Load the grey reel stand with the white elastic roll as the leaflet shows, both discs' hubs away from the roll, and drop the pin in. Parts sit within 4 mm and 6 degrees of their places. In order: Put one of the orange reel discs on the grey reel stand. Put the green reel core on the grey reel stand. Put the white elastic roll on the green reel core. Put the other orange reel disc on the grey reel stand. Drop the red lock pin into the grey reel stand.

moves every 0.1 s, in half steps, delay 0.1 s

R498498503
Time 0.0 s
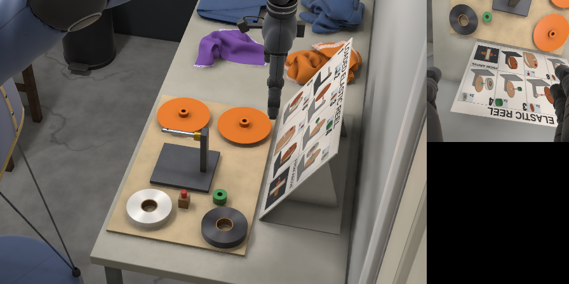C545 R535745540500600500508500600152t500408677i515590678m485590678e446645472

B500503498
B499510493
B499519486
R496496507 B498528479
B498538473
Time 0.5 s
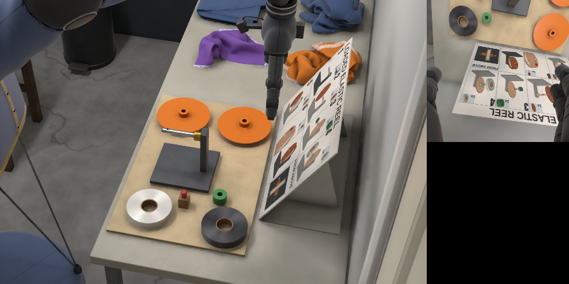C545 R534745540500600500511500599152t500408677i515590678m485590678e444645474

B498545467
B498552462
B497559458
B497563455
B498565453
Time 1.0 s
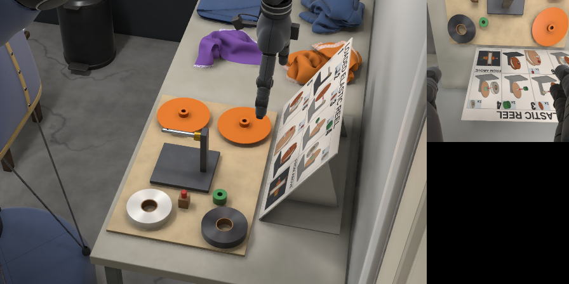C545 R532745540500600500525500597152t500408677i515590678m485590678e434645486

B498567452
B497567452
B497565453
B498562455
B498558458
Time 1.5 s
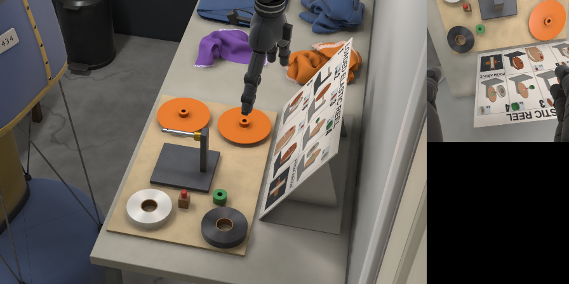C545 R529745541500600500542500591152t500408677i515590678m485590678e423645506

B497552462
B498545467
B498537473
B498528480
B499519487
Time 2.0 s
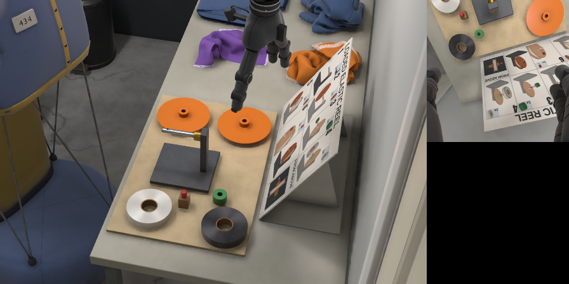C545 R527745542499600500553500585152t500408677i515590678m485590678e416645521

B500509493
hold
hold
hold
hold
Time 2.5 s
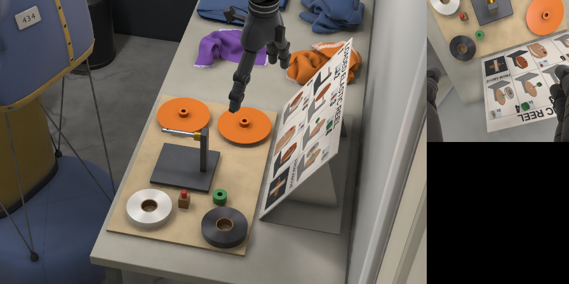C545 R526745541500600500555500583152t500408677i515590678m485590678e415645524

hold
hold
hold
R490508513500496496500
R483522525500490493500
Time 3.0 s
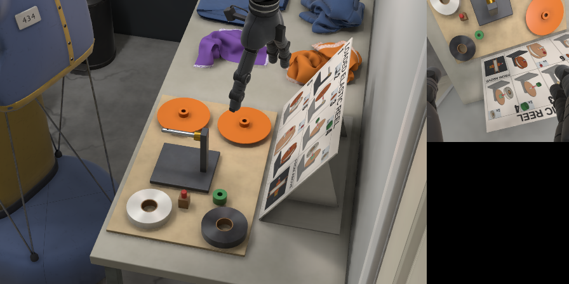C545 R526745542500600500555500584152t500408677i515590678m485590678e416645524

R476534532500482488500
R473544540503478483500
R470550545504474482500
R472552546505472480500e463532438
R475554545507472481500e465536439
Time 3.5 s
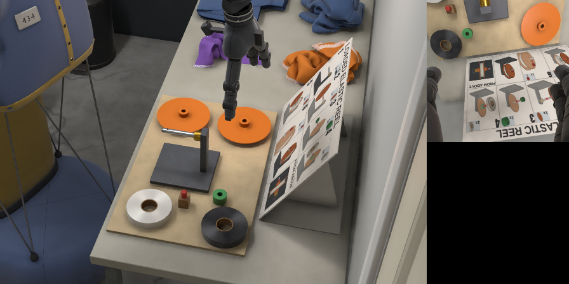C545 R520757552513599503536493593152t500408677i515590678m485590678e407650511

R476554546508470479500e469542436
R476556544508470479500
R474558543507472481500
R476558544507472481500
R477558542508470479500e478558444
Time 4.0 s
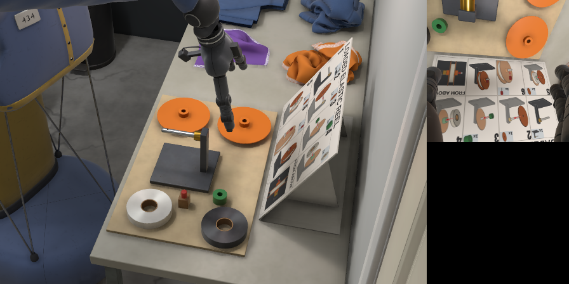C545 R513774564529595514507483598152t500408677i515590678m485590678e399659496

R473558540508470479500e477560446
R471560541508470479500e480564448
R467562543508472479500e483568447
R464562544507472481500e483572447
R460562543505470480500e482576449
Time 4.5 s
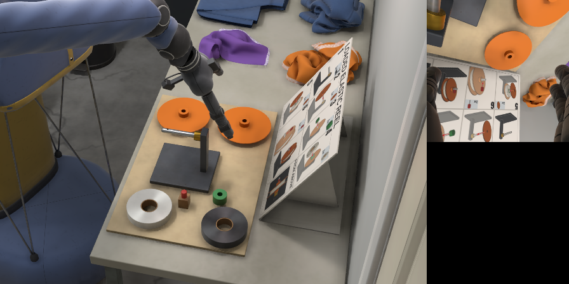C545 R506790575541587529476479595152t500408677i515590678m485590678e395674483

R457562544506472478500e480578453
R450560547506472478500e480580455
R443560547505472477500e479584457
R439558547503474476500
R439554547502476478500
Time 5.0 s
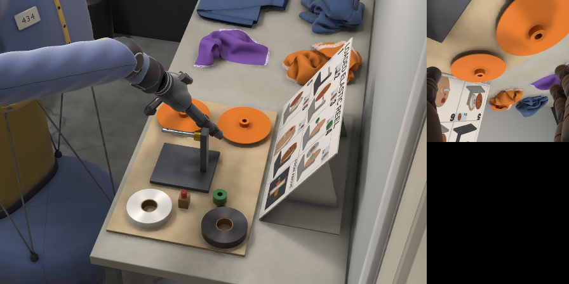C545 R492807588547576544448484584152t500408677i515590678m485590678e392693473

R444544541503478480500
R457534532502482482500e478568475
R473526521501488487500
R484518514501490491500
R493508507
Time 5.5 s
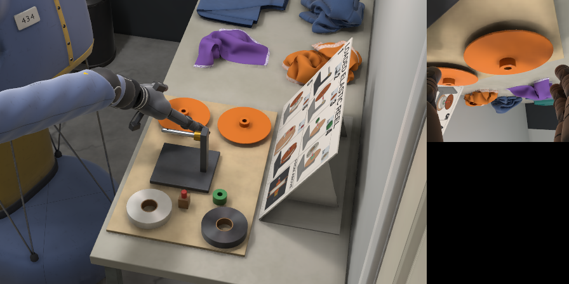C545 R481817597551568553433493574152t500408677i515590678m485590678e388711465

hold
hold
R498498503
hold
hold
R501500503
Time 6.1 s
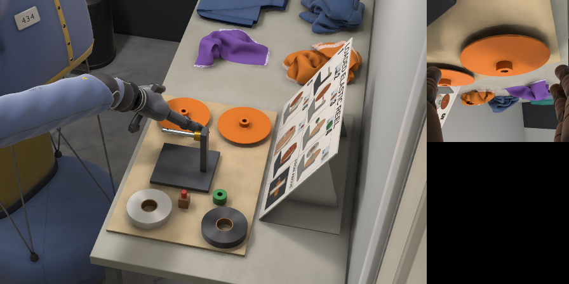C545 R480818597551567554432493573152t500408677i515590678m485590678e387714464

Re496504495
hold
Re496502495
Re496502495
Re497500493
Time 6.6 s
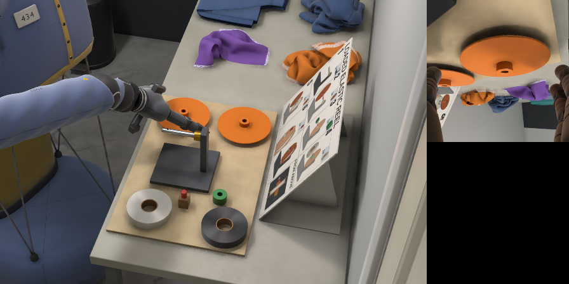C545 R481818597551567554432493573152t500408677i515590678m485590678e387714464

Re499500495
Re499500495
Re499502495
Re499498495
R499500502e499498495
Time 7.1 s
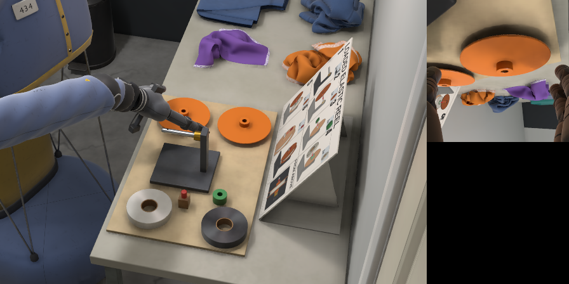C545 R481818597551567554432493573152t500408677i515590678m485590678e389713464

Re499498495
Re500498496
Re500496496
Re499496495
Re500496496
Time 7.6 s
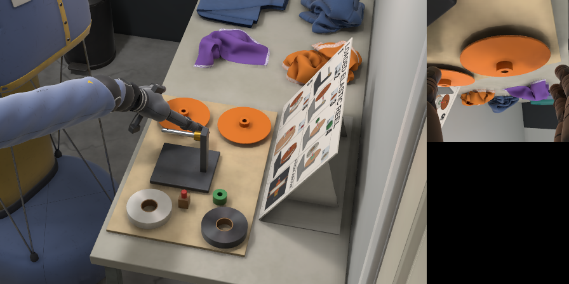C545 R481818597551567554432493573152t500408677i515590678m485590678e391712463

Re499496497
Re498496496
Re499494497
Re499492497
R499500502e497494498
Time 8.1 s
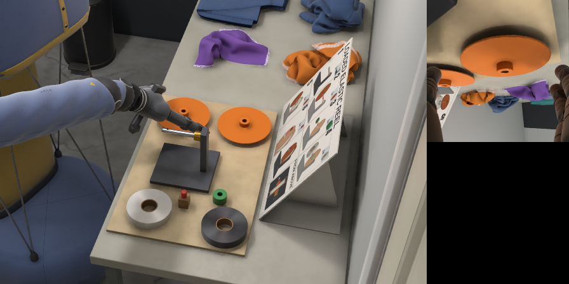C545 R481818597551567554432493573152t500408677i515590678m485590678e392710463

Re497494498
Re498492499
Re497492501
Re497492501
Re497492501
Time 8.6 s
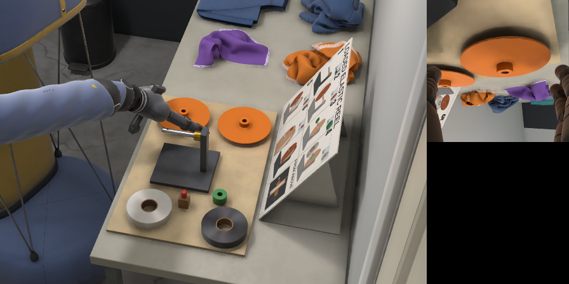C545 R481818597551567554432493573152t500408677i515590678m485590678e394707464

Re499490502
Re499490502
Re498490503
Re498490503
Re498488503
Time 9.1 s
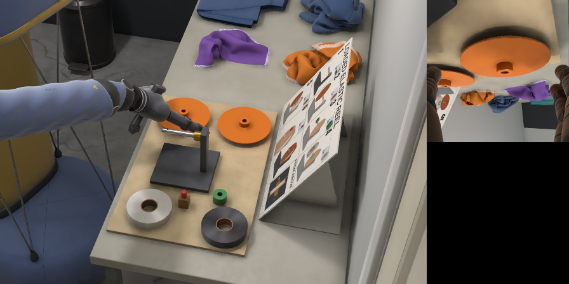C545 R481818597551567554432493573152t500408677i515590678m485590678e395705465

R499498502e498488503
Re498488503
Re498488503
Re500488504
Re500488504
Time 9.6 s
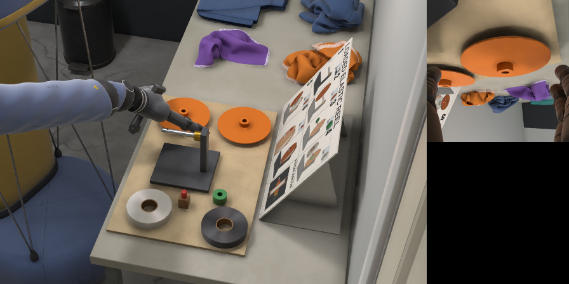C545 R481818597551567554432493573152t500408677i515590678m485590678e396701467

Re498490503
Re498490503
Re498492503
Re498490503
R499496502
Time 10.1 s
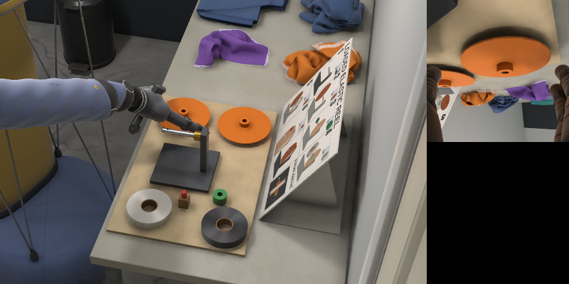C545 R481818597551567554432493573152t500408677i515590678m485590678e396699468

Re497492501
Re497494501
Re497492501
R499498502
Re497494501
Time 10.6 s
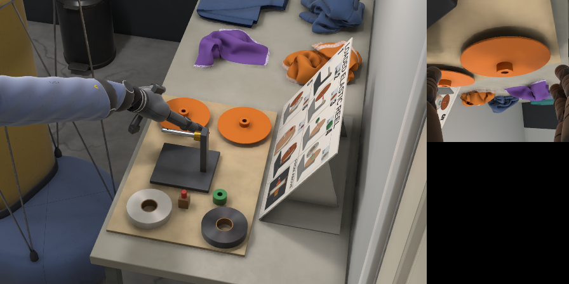C545 R480818597551567554432493573152t500408677i515590678m485590678e397697470

hold
hold
hold
hold
hold
R502502513e496514502
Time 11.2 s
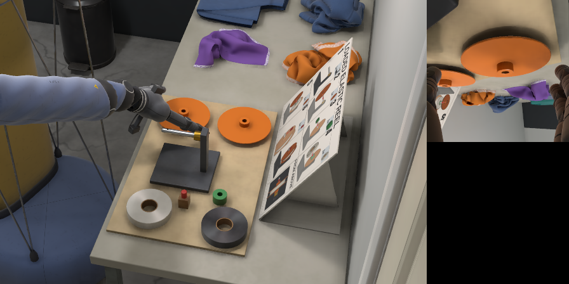C545 R480818597551567554432493573152t500408677i515590678m485590678e397696470

R504508524e494530506
R506510529e488544509
R507508530499500497500e481548507
R504512521e480544506
R503514511e482534506
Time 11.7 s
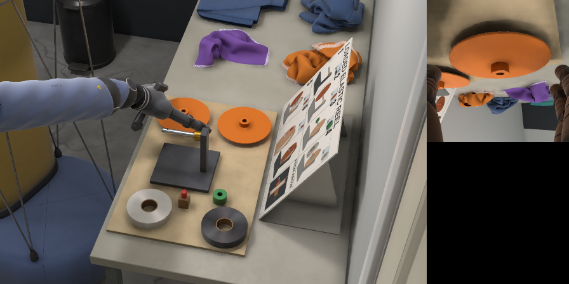C545 R482820602551567554432494573152t500408677i515590678m485590678e395705472

R503516507e490524505
R504514505500500500500
R501508505
hold
hold
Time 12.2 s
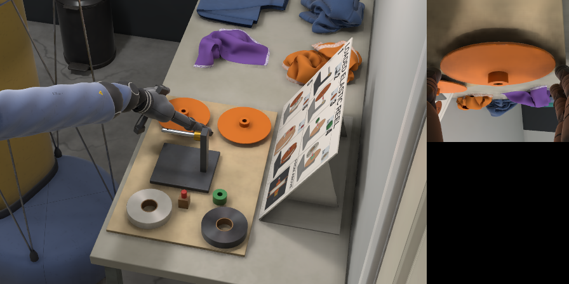C545 R483824604551567554432494573152t500408677i515590678m485590678e394711473

hold
hold
hold
R500496504
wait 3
Rt500508500i500492500m500492500
Rt500512500i500488500m500488500
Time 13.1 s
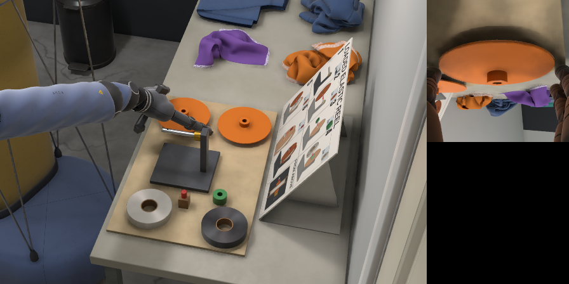C545 R483824604551567554432494573152t500408677i515590678m485590678e394711474

Rt500511500i500489500m500489500
Rt500509499i500491499m500491499
Rt500499500i500502500m500496500
Rt500496500i500499500m500501499
Rt500506503i500491502m500496501
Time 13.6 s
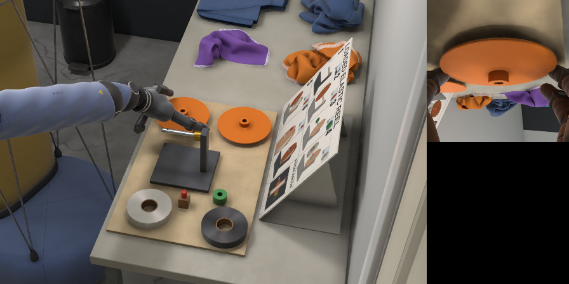C545 R483824604551567554432494573135t500419676i515580677m485574678e394711474

Rt500519504i500482503m500486502
Rt500527503i500477502m500480502
Ri500477503
Rt500524501i500472502m500489500
Rt500519501i500473503m500495500
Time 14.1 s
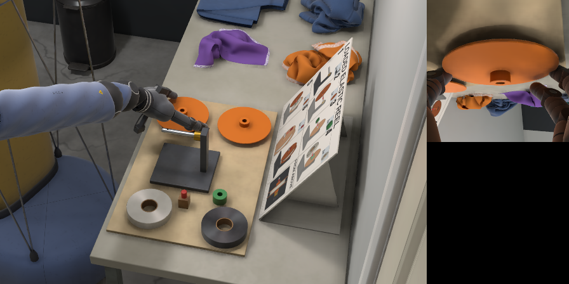C545 R483824604551567554432494573123t500424678i515581677m485558680e394711474

Rt500513501i500476503m500502500
Rt500507501i500480504m500508500
Rt500505501i500483503m500510499
R499490502499500502500t500503501i500486503m500510499
R496476500500502504500t500502500i500488502m500508499
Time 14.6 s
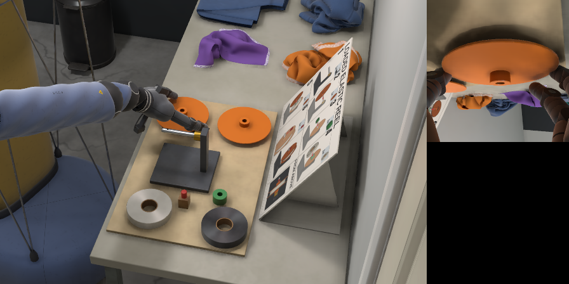C545 R483824604551567554432494573125t500422677i515580677m485560680e394711474

R485464493499504513500i500490502m500506499
R470458484500508523500t500503500m500504499
R456458476500510531500i500492502e505430480
R448464473500512535500t500504501
R449470471499512537500t500507502i500490502m500499500
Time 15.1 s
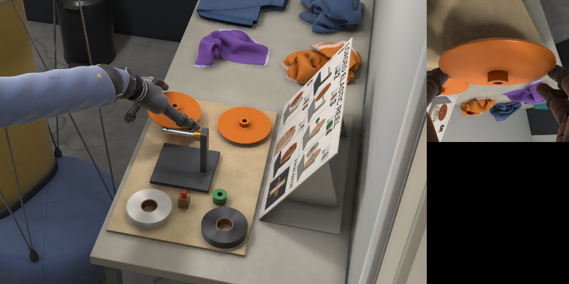C545 R476816600543574551438483576132t500419676i515578677m485569678e394700470

R450474470498510538500t500510503i500488502m500497501
R457476471498510538500t500512503i500487502m500495501
R463478473498510538500t500513502i500486502m500495501e525436497
R467480473498510538500t500513502i500485502m500496500
R473480472498508538500
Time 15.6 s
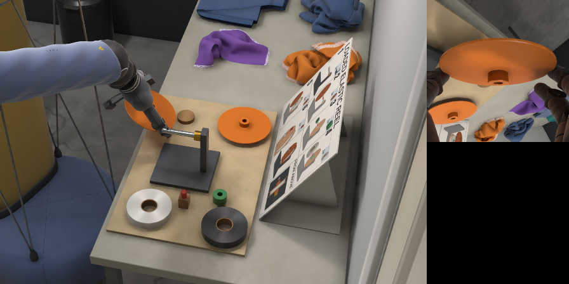C545 R463809592522585547456465583129t500420677i515578677m485565679e397684467

R479482473499508539500t500510502i500485503m500499500
R484482472499508539500t500508501i500486502m500502500
R489484472499508539500t500506501i500488502m500504500
R494486471499508539500t500504501i500489502m500505500
R499486471499508539500t500504501i500491502m500504499e544474520
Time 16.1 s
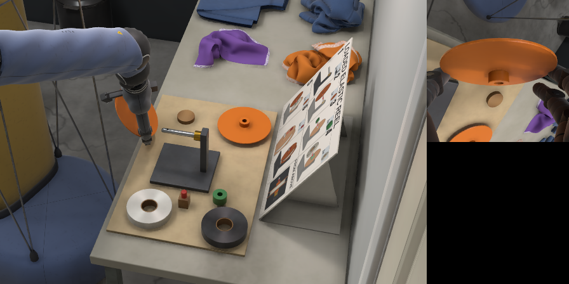C545 R456805583495588547478454586129t500420676i515579677m485565679e403674469

R504486467498508538500t500504501m500503499
R509486466498506538500t500507502i500490502m500500499
R511488462499506539500i500489502m500499500
R520488460499506539500t500509502m500498501
R523490458499506539500i500489502
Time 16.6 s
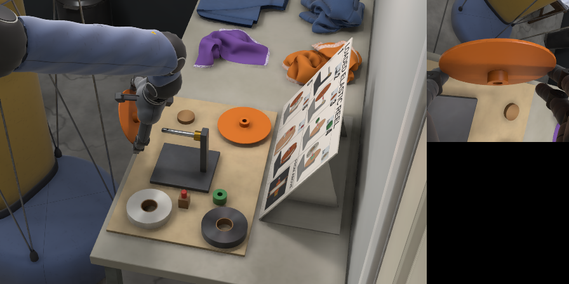C545 R457802573468582548502450587131t500419676i515578677m485568678e414669474

R527490460500506538500i500488502m500498500
R533492461500506535500t500511502i500487502m500497500
R533494469499504528500t500512502i500486502
R530496481499502521500t500511502i500487502e561500549
R520496491499502513500t500509501i500487502m500501500e545496537
